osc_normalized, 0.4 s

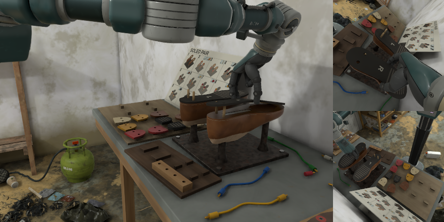R 617 -296 1006, -1 -17 -99, 2 99 -17, 66, tips 16 7 124, 23 86 125, 5 90 125, -10 43 56, -22 41 51. Base. Camera 50 -860 1226, 46 83 -32, 87 -49 0

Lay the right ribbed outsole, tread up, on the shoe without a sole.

[0.003, -0.012, -0.001, -0.005, -0.009, 0.044, -0.07, 0.000, 0.000, 0.000, 0.000, 0.000, 0.000, 0.000, 0.000, 0.000, 0.000, 0.000, 0.000, 0.000, 0.000, 0.000, 0.000, 0.000, 0.000]
